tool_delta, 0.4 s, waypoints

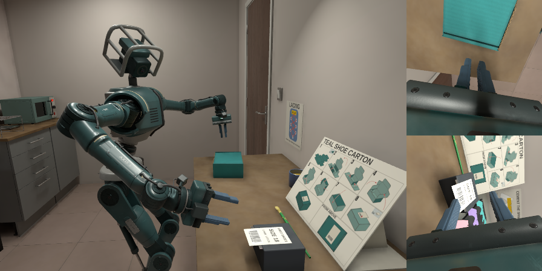R 60 354 629, 90 37 23, 37 -93 2, 57. L 112 329 1460, 11 99 -1, -99 11 9, 14. Base. Camera 507, -1 22 98, 100 3 0

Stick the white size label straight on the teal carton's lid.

R500500500 L486503500500500500500 B500489496
